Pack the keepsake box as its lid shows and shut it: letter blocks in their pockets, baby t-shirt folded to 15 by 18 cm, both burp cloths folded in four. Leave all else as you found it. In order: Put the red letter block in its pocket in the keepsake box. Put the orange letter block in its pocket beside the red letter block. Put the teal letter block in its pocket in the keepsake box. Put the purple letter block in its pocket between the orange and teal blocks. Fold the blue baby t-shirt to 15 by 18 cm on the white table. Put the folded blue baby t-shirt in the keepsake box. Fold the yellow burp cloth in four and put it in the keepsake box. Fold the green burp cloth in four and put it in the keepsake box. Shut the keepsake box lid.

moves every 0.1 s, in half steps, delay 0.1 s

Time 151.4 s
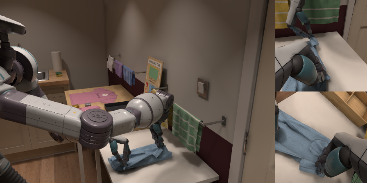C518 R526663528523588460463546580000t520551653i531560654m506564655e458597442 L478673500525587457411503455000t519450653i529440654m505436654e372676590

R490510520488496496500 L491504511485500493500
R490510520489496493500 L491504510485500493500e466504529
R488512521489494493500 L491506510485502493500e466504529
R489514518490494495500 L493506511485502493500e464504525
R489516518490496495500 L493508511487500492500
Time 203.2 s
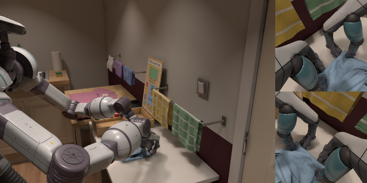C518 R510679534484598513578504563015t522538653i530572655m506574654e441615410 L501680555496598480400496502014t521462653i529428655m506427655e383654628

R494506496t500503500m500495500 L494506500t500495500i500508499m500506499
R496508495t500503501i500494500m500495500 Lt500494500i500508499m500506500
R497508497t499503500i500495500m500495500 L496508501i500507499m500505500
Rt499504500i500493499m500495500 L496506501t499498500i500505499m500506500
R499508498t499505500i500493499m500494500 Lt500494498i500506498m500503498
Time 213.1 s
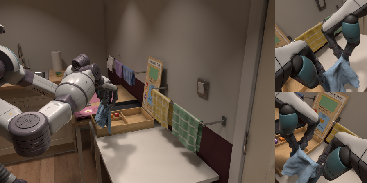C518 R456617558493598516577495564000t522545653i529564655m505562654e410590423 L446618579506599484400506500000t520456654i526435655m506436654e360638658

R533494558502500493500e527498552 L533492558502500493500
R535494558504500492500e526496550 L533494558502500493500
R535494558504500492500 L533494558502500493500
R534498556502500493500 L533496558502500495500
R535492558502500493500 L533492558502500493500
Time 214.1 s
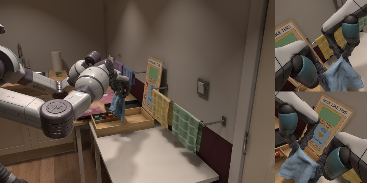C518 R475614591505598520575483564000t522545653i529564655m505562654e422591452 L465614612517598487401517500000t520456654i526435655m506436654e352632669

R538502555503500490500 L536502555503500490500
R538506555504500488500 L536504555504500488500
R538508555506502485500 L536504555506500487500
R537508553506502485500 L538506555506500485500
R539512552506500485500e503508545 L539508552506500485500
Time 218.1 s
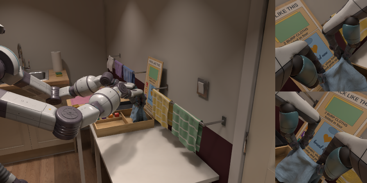C518 R501644621531590530567457560000t522545653i529564655m505562654e420611483 L492645642543590497410543504000t520455654i526435655m506436654e339643668

R476530491 L477530493
R476524491 L476524491
R473524490 L473524490
R471522491 L473520488
R473518488 L471520491
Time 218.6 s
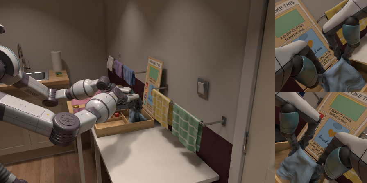C518 R495651619531590530567457560000t522545653i529564655m505562654e417617479 L486652640543590497410543504000t520455654i526435655m506436654e332646668

R469518490 L471518491
R469516490 L469516490
R468516488e493512479 L468516488
R470514487 L468514488
R468510488 L468512488
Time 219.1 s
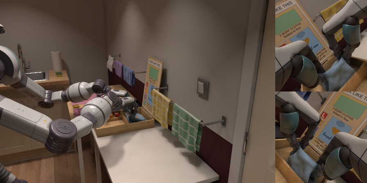C518 R487656616531590530567457560000t522545653i529564655m505562654e414622474 L478657637543590497410543504000t520455654i526435655m506436654e324649668

R466512488 L468512488
R466512488 L466512488
R468510488 L466510488
R466508488 L468508488
R466508488498498501500 L468510488
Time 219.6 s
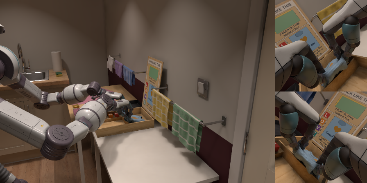C518 R479659613531590530567457560000t522545653i529564655m505562654e411627469 L470659634543590497410543504000t520455654i526435655m506436654e316652668

R468508488e493506481 L466508488
R468508488e493506481 L466508488499500503500
R464508489e490510482 L466506488
R464508489e490512482 L466506488
R466506487 L466506487
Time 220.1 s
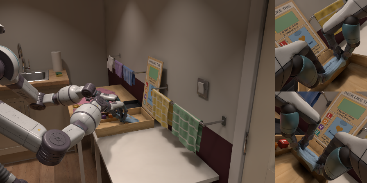C518 R470661610531590530567457561000t522545653i529564655m505562654e408630464 L460662631542591497409542503000t520455654i526435655m506436654e308653668

R468508486499500503500 L466508487
R468506488 L466506488
R467506490 L468508488
R469506490 L471508491501500502500
R475504490 L476504491e480496505
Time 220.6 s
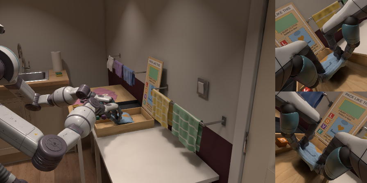C518 R461663607530591529567458561000t522545653i529564655m505562654e405633460 L451663627542591497409542503000t520455654i526435655m506436654e300654668

R482504491 L481504494
R488504496 L487504494
R493502498
L498500501
hold
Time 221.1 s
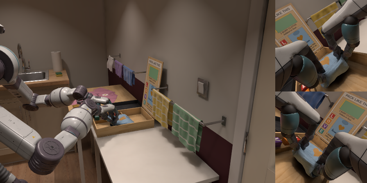C518 R456664605530591529567458561000t522545653i529564655m505562654e403635458 L447664626541591497409542503000t520455654i526435655m506436654e296654668

hold
hold
hold
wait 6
R496502499499500503500 L495502498499500503500
R490502497499500504500 L490502497497500503500
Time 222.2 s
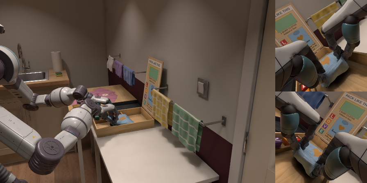C518 R456664605530591529567458561000t522545653i529564655m505562654e403635458 L447664626541591497409541503000t520455654i526435655m506436654e296654668

R483504495498500505500e502494495 L483502495498500505500
R479504495496500508500e504492494 L479504495498500507500
R479504495496500508500e503494497 L479504495496500508500
R478506493496500508500e501498496 L479506495496500508500
R478506493496500508500e501498496 L479504495497500510500
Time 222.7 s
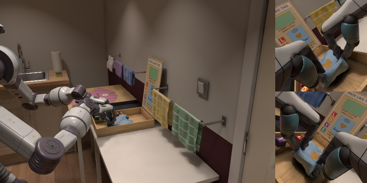C518 R452664604525593528569463562000t522545653i529564655m505562654e404634457 L443665625537593495407537503000t520455654i526435655m506436654e295653670

R477504493497500510500e501498496 L477506493499500509500
R478504493497500510500e501496496 L478504493498500507500
R478506493497500510500e501496496 L478506493497500510500
R478504493496500508500e502496495 L478504493497500510500
R480504492496500508500 L480504492497500510500
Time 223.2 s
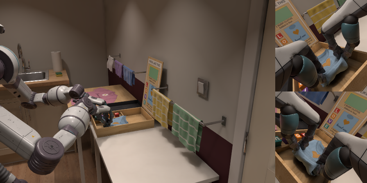C518 R446666602518595525572470562000t522545653i529564655m505562654e404633456 L437667623531595493405531502000t520455654i526435655m506436654e293651671

R483504493496500508500 L483504493496500508500
R485502494498500507500 L485502494498500505500
R488502496498500507500 L487502498498500505500
R492502496 L491500499
R496500499 L496500499499502503500
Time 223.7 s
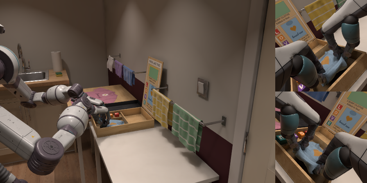C518 R441667600512597523574476563000t522545653i529564655m505562654e404633455 L431668621524597490403524501000t520455654i526435655m506436654e291650673

hold
hold
hold
R505490502 L504490501
R510478503499500503500 L510478503501500502500
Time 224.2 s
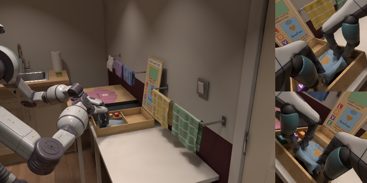C518 R440667600511597522574477563000t522545653i529564655m505562654e404633455 L431668621523597489403523501000t520456654i526435655m506436654e291649673

R517464505498500505500 L517464505499498504500
R521458505498500505500e525468510 L520456508498498505500
R522452507499500504500e525464512 L520454508498500505500
R522452507499500504500 L520454508498500505500
R522452507498500505500 L522452507498500505500
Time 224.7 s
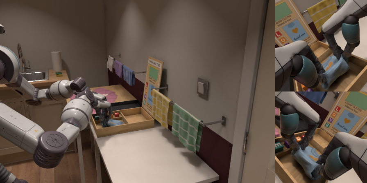C518 R445657602507597521575480563000t522545653i529564655m505562654e409627458 L435658622519597488402519501000t520456654i526435655m506436654e299646676

R522454507498500505500 L522452509498500505500
R522454509498500505500 L522454509498500505500
R524454509498500505500 L522454509498500507500
R524454509498500507500e520464516 L524454509498500507500
R524454509498500507500e520462516 L524454509498500505500
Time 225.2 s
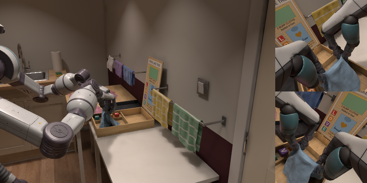C518 R450645604503598519576486564000t522545653i529564655m505562654e414619462 L441645624514598487401514500000t520456654i526435655m506436654e311642678

R526456508498500505500e519464519 L524456509498500505500
R524456509498500505500 L524456509498500507500
R525454506498500507500 L524454509498500507500
R525452504498500507500 L523452505498500505500
R521452499498500505500 L521452499498500505500
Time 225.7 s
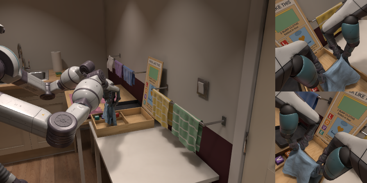C518 R457633606496598517576492564000t522545653i529564655m505562654e419610467 L447634626508598484400509500000t520456654i526435655m506436654e324637679

R517452494 L517452494499500504500
R515454488499500503500 L515452488499500504500
R515454482499500503500 L514452485499500503500
R514454478499500503500e509468489 L512454479499500503500
R512458475499500503500e507468485 L510458475499500503500
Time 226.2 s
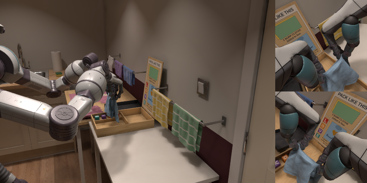C518 R461620603493598516576495564000t522545653i529564655m505562654e422603468 L451621624505598483400505500000t520456654i526435655m506436654e336632678

R512464468499500503500 L510464469
R510472461 L510472461
R510482454 L509484452
R508490451 L508490451
R506498449 L508498449
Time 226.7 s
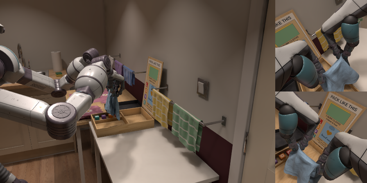C518 R463613595492599515577496564000t522545653i529564655m505562654e422598462 L453614615504598483400504500000t520456654i526435655m506436654e347629674

R506498449 L508498451
R506500449 L506500449
R508502451e491496455 L506500449
R508502449 L508500449
R506500449 L508500451
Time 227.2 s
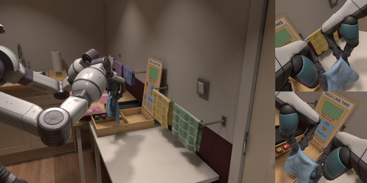C518 R465613580492599515577496564000t522545653i529564655m505562654e419598450 L455614601504598483400504500000t520456654i526435655m506436654e355631668

R506498449 L508498449
R508500449 L506500449
R506500449 L506502449
R506500449 L506500451
R508500449 L506500449
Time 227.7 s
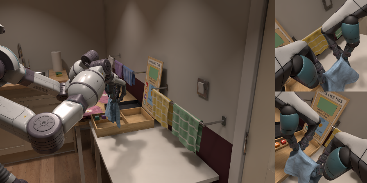C518 R467613566492598516577496564000t522545653i529564655m505562654e415599439 L457614587504598483400504500000t520456654i526435655m506436654e363633660

R508500449 L506500449
R506502449e481494458 L506504449
R504508450e479494459 L506506449
R504510452501500502500 L504508450
R504512452 L504512452
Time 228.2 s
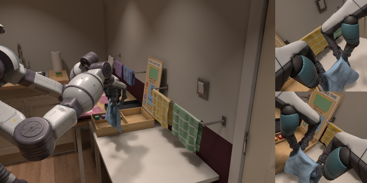C518 R468614553492598515577496564000t522545653i529564655m505562654e410598428 L459614574504598483400504500000t520456654i526435655m506436654e370633651

R502516451 L504516452
R503516453 L503518453
R503518453 L503518453
R503518453 L503518453
R503520453 L503520454
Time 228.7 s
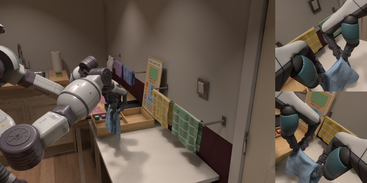C518 R469618540492598516577496564000t522545653i529564655m505562654e404600418 L460619561504598483400504500000t520456654i526435655m506436654e374636643

R504524456 L502526457
R507532466 L505534466e502512482
R509540476e483506483 L509540476e495512491
R511548490 L512546492
R515546501 L515546501
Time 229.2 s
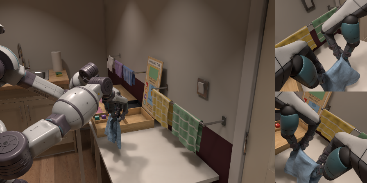C518 R471626531491598516577496564000t522545653i529564655m505562654e398602410 L461627552504598483400504500000t520456654i526435655m506436654e375639638

R517548507498500501500 L518548509499500503500
R522544509 L522544509
R529542511499500503500 L529542511
R533540510 L532540512499500503500
R534536512499500503500 L534536513
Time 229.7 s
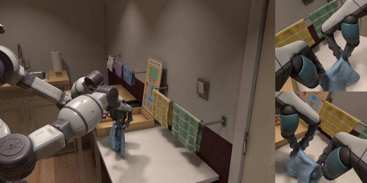C518 R477638533490598515577498564000t522545653i529564655m505562654e398606414 L467639554502598483400502500000t520456654i526435655m506436654e372643638

R534536512 L534536513499500503500
R534536513499500503500 L534536513
R534534513 L534534513498500501500
R536532513 L536532513499500503500
R536534513499502503500e516504528 L537532515
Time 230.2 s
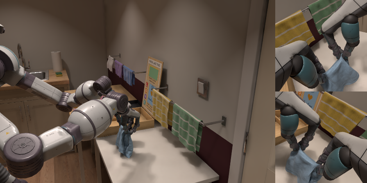C518 R486647537488598514576500565000t522545653i529564655m505562654e402610422 L476649557500598481400500500000t520456654i526435655m506436654e371644637

R536534513 L537532515498500501500
R538532512 L537532515498500501500
R539532514498500501500 L536532513499500503500
R536532513 L536532513
R536532513 L537534515e509494497
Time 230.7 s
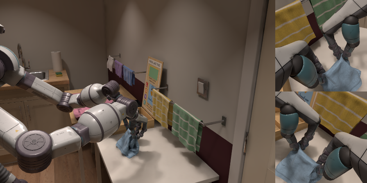C518 R496656540485598513577503564000t522545653i529564655m505562654e406612430 L486657561497598480400497500000t520456654i526435655m506436654e373644635

R536532513500500500500t503529489 L535534515500500500500
R537532515501500502500 L535532515
R536532513 L536530513498498501500
R531530510498500501500 L532528512
R526524508m501491495 L527524510500500500500
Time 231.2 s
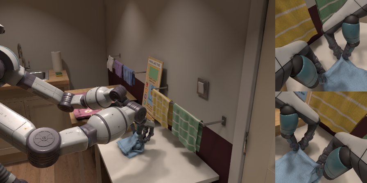C518 R505665544483598513577504564000t522546653i529564655m505562654e410614441 L496666564496598479400496500000t520456654i526435655m506436654e376642632

R521518505 L520518508
R515512506 L515512506500500500500
R508506504
hold
hold
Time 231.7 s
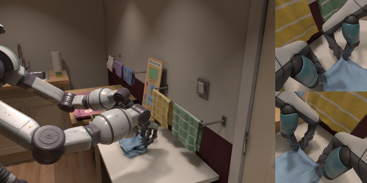C518 R509669545483598512576505564000t522546653i529564655m505562654e412615447 L500669566495598479400495500000t520456654i526435655m506436654e377642630

hold
hold
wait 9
R499504498 L500504500
R497508499 L497508499
R495512498 L496512499
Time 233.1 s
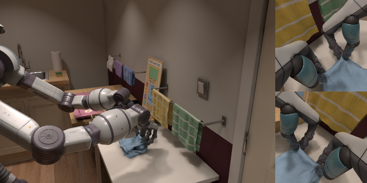C518 R509669545484598512577505564000t522546653i529564655m505562654e412615447 L499670566496598480400495500000t520456654i526435655m506436654e377642630

R495514498 L493514498
R494516496 L493516498
R495516498 L495516498
R495514498e498500494 L496512499
R495512498 L495512498
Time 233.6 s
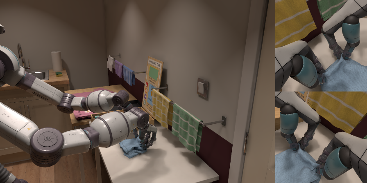C518 R508673544484598512577505564000t522546653i529564655m505562654e411617446 L498673565496598480400496500000t520456654i526435655m506436654e375644630

R497508497 L496510499
R497506499 L497508499
R498504501
hold
hold
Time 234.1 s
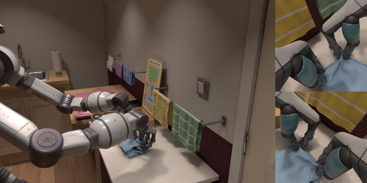C518 R507675544484598512577505564000t522546653i529564655m505562654e410617445 L497675565496598480400496500000t520456654i526435655m506436654e374645630

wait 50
R495502498 L493502498
R488506496501500497500 L488506496501500497500
R483508493 L483508495
R485506494 L485506494
R492502496 L492504496
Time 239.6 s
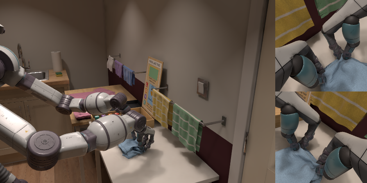C518 R505676543485598513577503564000t522546653i529564655m505562654e409619443 L495676564497598480400497500000t520456654i526435655m506436654e373646631

L497504499
R500504500500500500500
hold
hold
R503500501 L502500499
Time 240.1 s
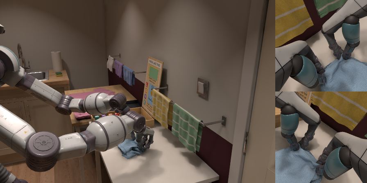C518 R504676543485598513577503564000t522546653i529564655m505562654e408619442 L494677564497598480400497500000t520456654i526435655m506436654e372647631

R505502502t502519493i500487495m501499498 L506502500t503479492i502513495m500502498
R506504504t500497499i501509500m501513500 L509502501t502501498i503492500m500487500
R506504504t500481500i501522501m501526501 L507502502t501517499i503476499m500475501
R506502504t499476501i501526499m500523501 L506502500t500522500i502476500m500480500
R506500504t500477500i500520499m500516500 L506502500t499522501i501482499m500484500
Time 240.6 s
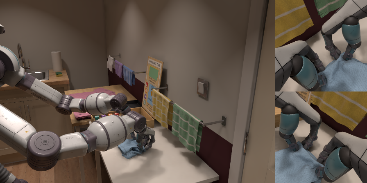C518 R505677544485598513577503564011t522542653i530572656m506574654e409619443 L495677564497598480400497500013t522458652i529427655m506424654e373646630

R506500504t500485499m500508500 L508500499t500509501i500492500
R506500504t500491499 L508500499t500502500m500496500
R505500507 L508500499t500498500
R505500507t500499500 L506500500
R506500504t500502500 L506500500
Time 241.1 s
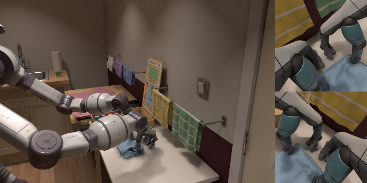C518 R506677545485598513577503564055t521517652i530592655m506592655e409619445 L498677564497598480400497500048t521476653i530408655m506408654e374646629

R505500502t500506501 L506500500
R506500504t500507501 L506500500
R506500504 L506500500
R506500504 L506500500
R504500505 L506500500
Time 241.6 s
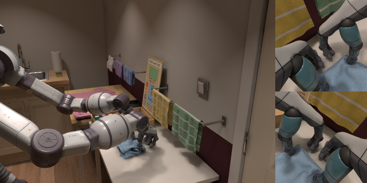C518 R508676546485598513577503564048t522524653i530592655m506592655e410619447 L499677564497598480400497500047t521476653i530408655m506408654e375645629

hold
hold
hold
R502496499t500503500i500497500m500496500 L502496499t500496500i500504500m500503500
R503490501t500505500i500495500m500495500 L503490501t500495500i500506500m500505500
R507484502499500503500i500495500m500495500 L505484502501500502500t500495500
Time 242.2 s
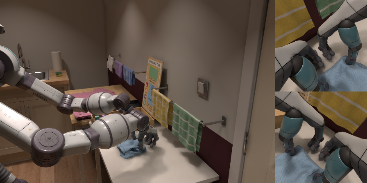C518 R508676547485598513577503564044t522525653i530591655m506590655e411619448 L500677564497598480400497500044t521474653i530410655m506410654e376645628

R510482503i500498500m500499500 L508482506499500503500i500503499m500501500
R516486503t500510498i500494499m500497499 L514484510t501491498i500506498m500502499
R519494500t500501500i500499500m500499500 L515494514t500500499i500501500m499500500
R515506501 L511506509t500496499i500503500m500502500e506490504
R509516501 L506516504t499504501i500497501m500501501
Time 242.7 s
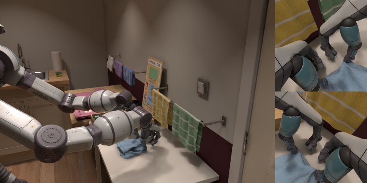C518 R512673547484598512576505564032t522532653i530585654m506586654e413616451 L503674566495598479400495500032t522468652i530417654m505413654e378642628

R503520501 L503520503
R500518500 L500520500
R500512500 L500514500
R500510500 L500510500i500499500
hold
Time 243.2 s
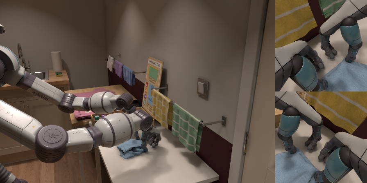C518 R512677547484598512577504564035t522530653i530586655m506586655e412618453 L503678566496598479400495500035t521470653i530414655m506414655e378642628

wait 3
R499502498 L500502500
R500504500 L500504500
R500506500t499500500 L499506498
R498506501 L499506498
R498506501 L500506500
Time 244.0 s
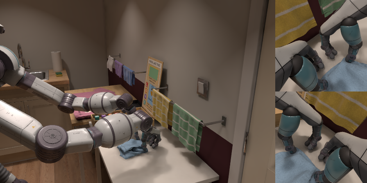C518 R512678547484598512576505564035t522530653i530586655m506586655e412618453 L503679566496598479400495500036t521470653i530414655m506414655e378643628

R500506500 L500506500
L499506498
R500504500t500499499 L499506498
R500506500
hold
